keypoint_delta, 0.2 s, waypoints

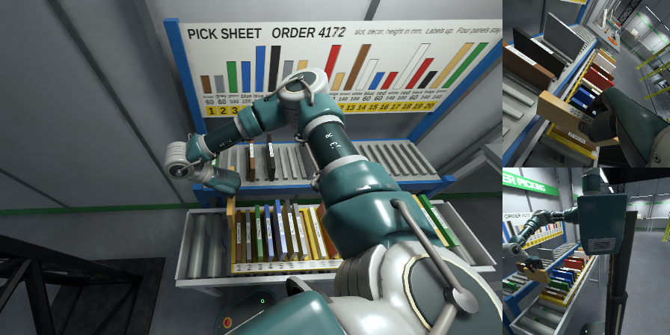R -72 538 320, 0 100 6, 100 -1 4, 2, tips 15 36 124, 15 62 125, 6 45 62, -10 41 56, -22 41 51. Base. Head -26 52. Camera 1580, 0 79 61, 100 0 0

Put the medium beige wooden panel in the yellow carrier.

R540498477506501494497501494t506537480i508462479m500500500r500501499l500501500 E501499
